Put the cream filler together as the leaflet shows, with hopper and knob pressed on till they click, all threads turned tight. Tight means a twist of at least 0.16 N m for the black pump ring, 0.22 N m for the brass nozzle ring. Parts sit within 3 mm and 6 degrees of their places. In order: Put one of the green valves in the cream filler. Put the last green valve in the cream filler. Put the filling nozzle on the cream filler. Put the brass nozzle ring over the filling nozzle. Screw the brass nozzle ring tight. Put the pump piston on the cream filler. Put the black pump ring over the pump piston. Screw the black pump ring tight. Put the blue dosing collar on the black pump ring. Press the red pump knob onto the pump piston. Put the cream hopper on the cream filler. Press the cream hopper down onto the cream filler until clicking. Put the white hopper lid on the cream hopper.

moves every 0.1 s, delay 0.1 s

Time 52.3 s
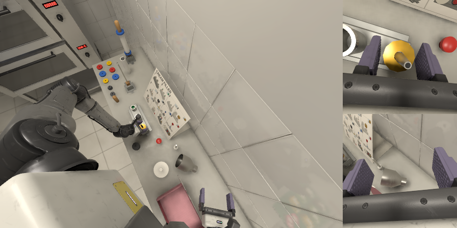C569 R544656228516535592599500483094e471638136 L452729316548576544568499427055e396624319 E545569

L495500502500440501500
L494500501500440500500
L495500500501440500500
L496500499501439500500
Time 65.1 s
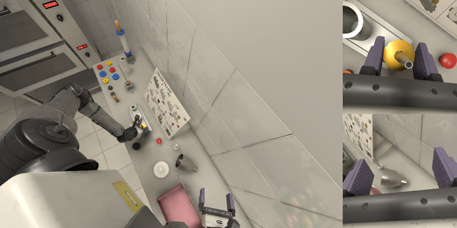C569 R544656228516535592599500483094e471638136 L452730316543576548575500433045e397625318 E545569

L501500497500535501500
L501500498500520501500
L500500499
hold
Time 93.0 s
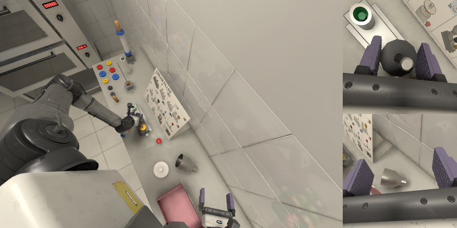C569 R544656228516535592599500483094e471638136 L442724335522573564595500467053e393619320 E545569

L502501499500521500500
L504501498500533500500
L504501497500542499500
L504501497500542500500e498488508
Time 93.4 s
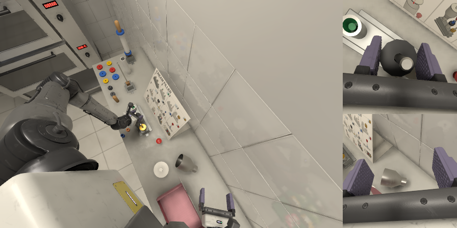C569 R544657228516535592599500483094e471638136 L443724334543573553578500437053e391617321 E545569

L503501496500538500500e503489510
L503501496500536500500e506492510
L502501496500535500500e509493510
L501501496500533501500e514495512
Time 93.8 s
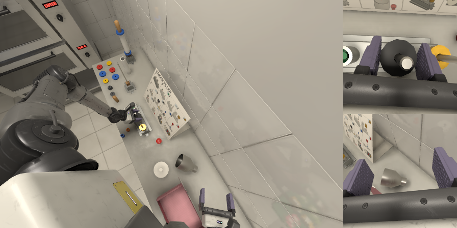C569 R544656228516535592599500483094e471638136 L444724333565573522532500405054e391612325 E545569

L501501495501534501500
L501501494501539500500
L499501494500540500500
L499501495500534501500
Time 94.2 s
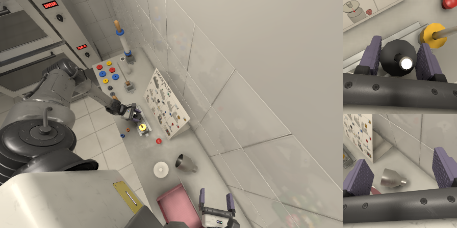C569 R544656228516535592599500483094e471638136 L444724331567573486480500402054e399609331 E545569

L498501496501525500510
L499501498500513500500
hold
hold
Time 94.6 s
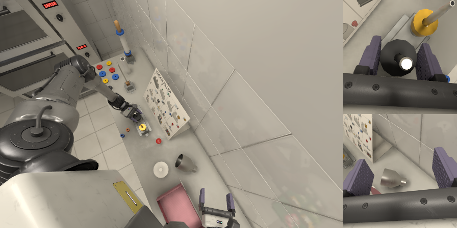C569 R544656228516535592599500483094e471638136 L443724330559573467452499412059e408609335 E545569

L500500499501500500500
hold
L500500501500497500500
L501500502500486500500
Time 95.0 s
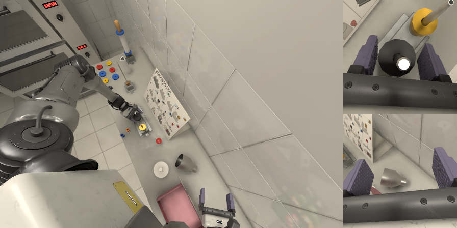C569 R544656228516535592599500483094e471638136 L443724330559574468452500412064e408609335 E545569

L501500503500474500500
L499500502500467500500
L500499504500464499500
L500499504500463499500
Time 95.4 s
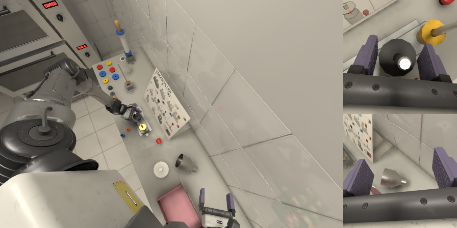C569 R544656228516535592599500483094e471638136 L444724331567573492488500401064e400610331 E545569

L499500504500464500500
L499500504500465500500e476509478
L499500504500465500500e478511476
L498500504500464500500e485512480
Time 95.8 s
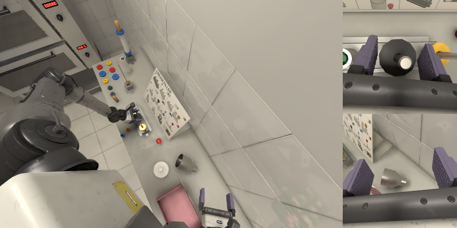C569 R544656228516535592599500483094e471638136 L444724333563573527539500408064e389612322 E545569

L498499504501461500500
L497499504501459500487
L496501503500462501500
L496501502500466500500
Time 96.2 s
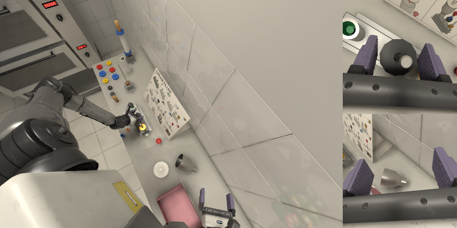C569 R544656228516535592599500483094e471638136 L442723334539573556582500443064e385617316 E545569

L498500501500484500500
L500500500500509500500
L502500499500528500500
L503500498500537500495
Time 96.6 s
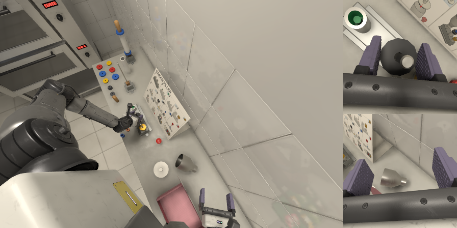C569 R544656228516535592599500483094e471638136 L442724334533573560587500451054e386620315 E545569

L503500497500541500500
L503500497500540500500e503486513
L502500497500537501500e512487519
L502500496500535501500e518488522
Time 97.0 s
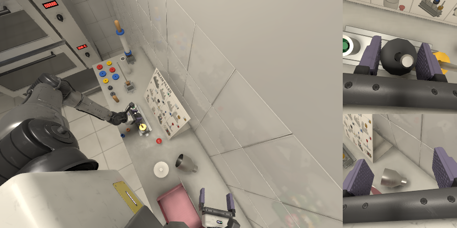C569 R544656228516535592599500483094e471638136 L443724333560573533548500412054e385615318 E545569

L501500496500534501500e523490523
L501500496500535501500e526492522
L500501496501535501500e527494519
L500501496501535500500
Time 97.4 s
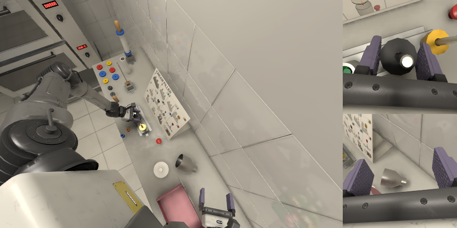C569 R544656228516535592599500483094e471638136 L443724332568573503505500400054e394610327 E545569

L499501496501533500500
L499501496501531500510
L499500497501521500500
hold
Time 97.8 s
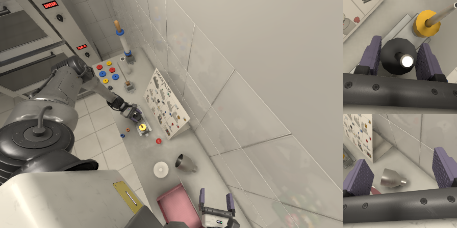C569 R544656228516535592599500483094e471638136 L443724331562573471459499409054e406609334 E545569

hold
hold
hold
hold
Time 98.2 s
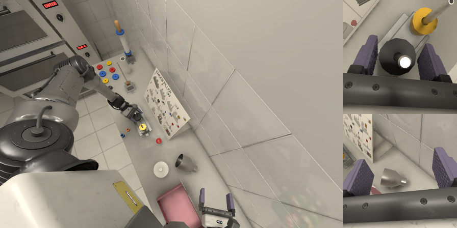C569 R544656228516535592599500483094e471638136 L443724330559574467452500412064e408609335 E545569

L500501501500490500500
L501501502500478500500
L500500503500470500500
L501499504500466499500
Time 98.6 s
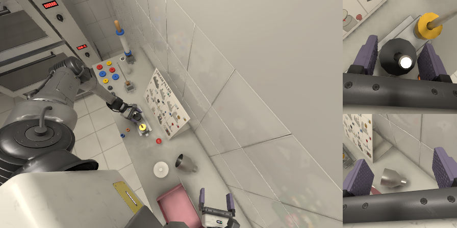C569 R544656228516535592599500483094e471638136 L443724331563574476465500406064e404610333 E545569

L501499504501465500500
L500500503501465500500
L499500503500466500500
L499500504500466499500e476511476
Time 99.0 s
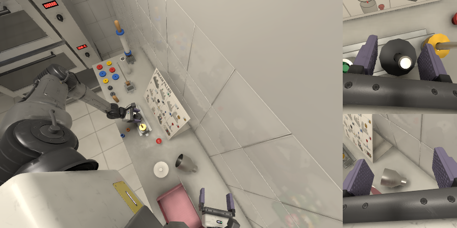C569 R544656228516535592599500483094e471638136 L444724332566573514520500402064e392611325 E545569

L499500504500465499500e479513475
L498500504500463500500e488513481
L498499505500460500500
L497500504500459500487
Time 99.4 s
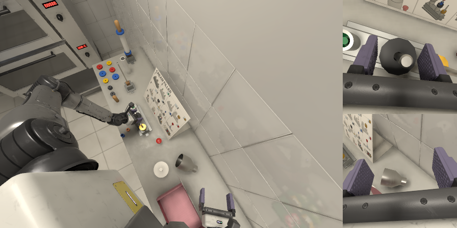C569 R544656228516535592599500483094e471638136 L443724333554573541561500421064e384615316 E545569

L496501501500463501500
L497501501500472501500
L499500501500494500500
L501500500500517500500
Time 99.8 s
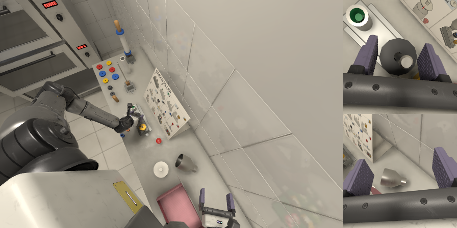C569 R544656228516535592599500483094e471638136 L442724334525573563593500463059e386621313 E545569

L503500498500532500500
L503500498500538500500
L503500497500540500494e498486509
L503500497500538500500e504487513
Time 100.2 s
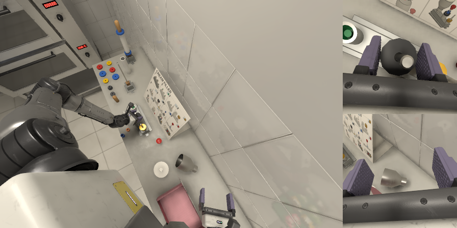C569 R544656228516535592599500483094e471638136 L443724334551573546567500426055e384617315 E545569

L502500497500535500500e511488518
L502500497500533501500e519489523
L501501496500533501500e526489526
L501500496500533500500e528491524
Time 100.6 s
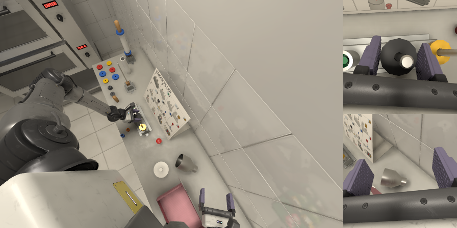C569 R544656228516535592599500483094e471638136 L443724333565573520528500404055e388612322 E545569

L500501496500534500500
L499501496500535501500
L499501496500533501500
L498501497500530500500
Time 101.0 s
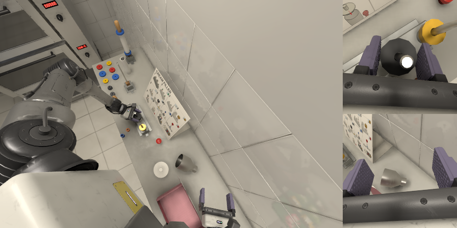C569 R544656228516535592599500483094e471638136 L443724331566573482474500403055e400610331 E545569

L498500498501521500500
hold
L499500499500502500500
hold
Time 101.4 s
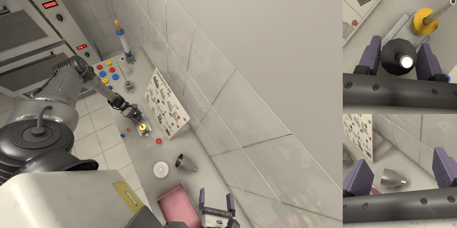C569 R544656228516535592599500483094e471638136 L443724331560573467452500412055e407609334 E545569

hold
L499500500500500500510
L499500500500500500509
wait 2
L500500500
